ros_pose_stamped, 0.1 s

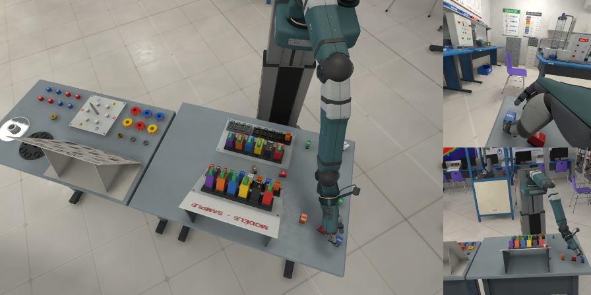R 783 167 55, 33 50 -80, 90 -41 12, 24, tips 15 19 124, 16 74 125, 7 43 74. Base. Camera 1026 -186 1044, -51 -10 -86, -11 99 -5
pose: {position: {x: 0.7832, y: 0.1673, z: 0.0549}, orientation: {x: -0.788, y: -0.529, z: -0.292, w: 0.119}}
gripper: {position: 0.0242}
thumb: {thumb_x: 0.0152, thumb_y: 0.0193, thumb_z: 0.1240}
index: {index_x: 0.0156, index_y: 0.0740, index_z: 0.1254}
middle: {middle_x: 0.0066, middle_y: 0.0431, middle_z: 0.0737}
base: {forward: 0.0000, left: 0.0000, turn_left: 0.000}

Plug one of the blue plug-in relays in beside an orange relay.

pose: {position: {x: 0.7834, y: 0.1678, z: 0.0523}, orientation: {x: -0.788, y: -0.529, z: -0.292, w: 0.119}}
gripper: {position: 0.0226}
thumb: {thumb_x: 0.0153, thumb_y: 0.0213, thumb_z: 0.1240}
index: {index_x: 0.0155, index_y: 0.0714, index_z: 0.1254}
middle: {middle_x: 0.0066, middle_y: 0.0433, middle_z: 0.0732}
base: {forward: 0.0001, left: 0.0000, turn_left: 0.000}
